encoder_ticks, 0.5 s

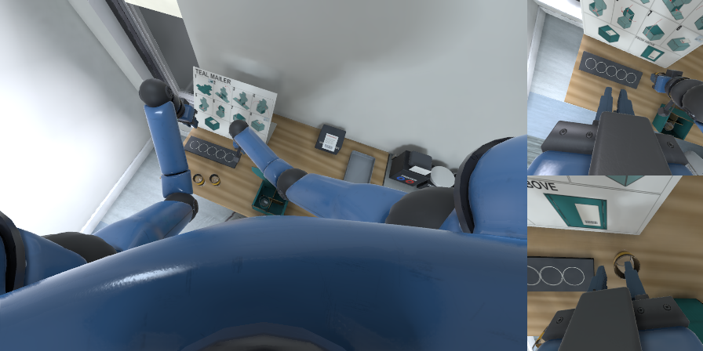R joints -29 29 53 -9 -78 45, 557 8 854, 12 -11 -99, -26 -96 7, 35. L joints 2 20 108 7 -111 -18, 575 204 1084, 28 -10 -95, -33 -94 0, 14. Torso joints 796. Base. Camera 87 -7 1697, 37 -5 -93, -12 -99 0
1721,2373,2647,1947,1157,2564,35,2065,2274,3275,2125,783,1847,14,796,0,0,2048

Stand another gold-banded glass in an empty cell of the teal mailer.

1721,2377,2628,1947,1172,2566,30,2065,2274,3274,2125,783,1847,14,796,0,0,2048
